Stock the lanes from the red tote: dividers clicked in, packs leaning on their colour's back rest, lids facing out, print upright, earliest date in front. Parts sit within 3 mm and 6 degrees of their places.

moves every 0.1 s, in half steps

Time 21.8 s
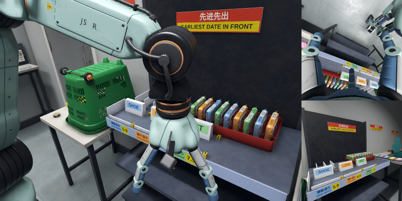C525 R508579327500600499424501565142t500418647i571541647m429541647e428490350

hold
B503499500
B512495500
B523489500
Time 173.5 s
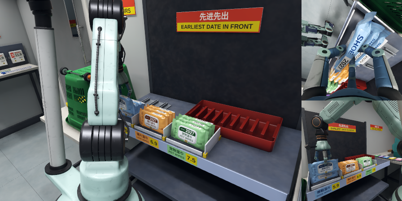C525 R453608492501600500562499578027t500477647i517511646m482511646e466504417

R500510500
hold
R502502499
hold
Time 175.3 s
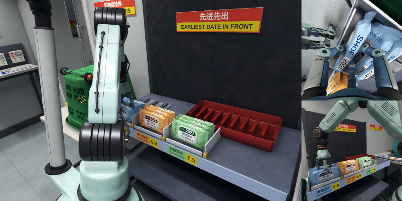C525 R453622492496600493564508576027t500477647i517511646m482511646e466510425

R498498496t500492500i509504501m492504501
R496498497t500493499i508504500m492504500
R496496497507498496500t500495499m493503500
R498494496515496490500t500498500m497501500
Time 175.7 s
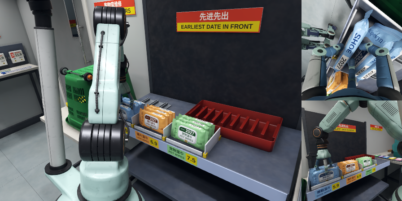C525 R453622492496600494564507577043t500470647i526515647m475515646e466509424

R501484497521496484500
R505474504525498479500
R504472507527500478500t500501500
R504476507525500479500
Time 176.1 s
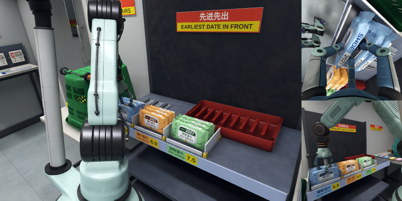C525 R453617493511598513561483577047t500469647i527516646m473516647e464504416

R507482508524500482500
R508486511521500484500
R510492515512500489500
R510498515
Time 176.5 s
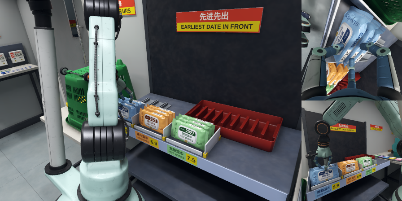C525 R455613496522594527558465574047t500469647i527516646m473515647e463502413

R510500510
hold
R497500495
R490500490
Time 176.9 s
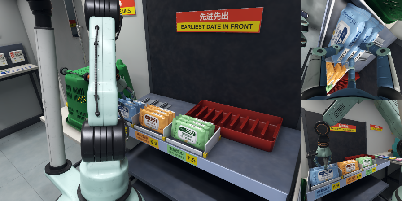C525 R456613497522594527558465573047t500469647i527516646m473515647e464502413

R490500490
R493500492
hold
hold
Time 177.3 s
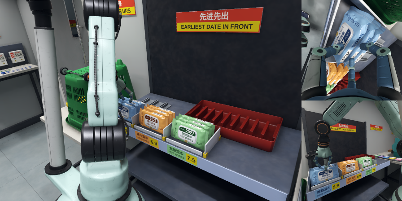C525 R455613495522594527558465573047t500469647i527516646m473515647e463501413

hold
hold
R501494497496500505500
R497490495491500509500
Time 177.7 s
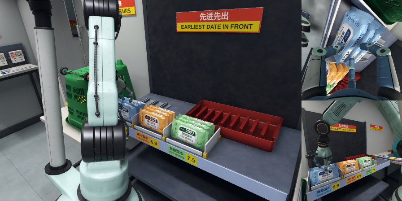C525 R455613495521594526559467574047t500469647i527516646m473515647e464501412

R485490481488500511500
R472496465487500509500
R465506457489500508500
R467520457490500508500
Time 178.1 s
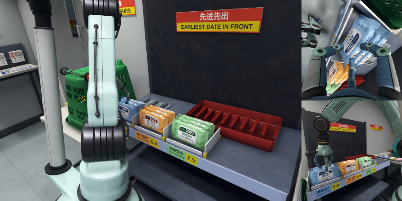C525 R449612488514597518561477576047t500469647i527516646m473515647e464500410

R477542471
R489562488
R496572497502500499500
R503570501504500498500
